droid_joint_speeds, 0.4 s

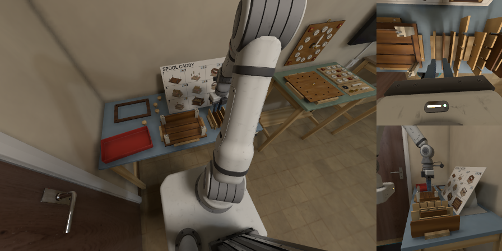R joints 23 24 121 0 35 -29, 463 -169 133, -1 0 -100, 11 -99 0, 17. Torso joints 538. Base. Camera -7 132 738, 54 -15 -83, -26 -97 0

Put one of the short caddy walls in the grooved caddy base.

[0.06, 0.11, -0.02, 0.01, -0.09, 0.14, 0.85, 0.000, 0.000, 0.000, 0.000]
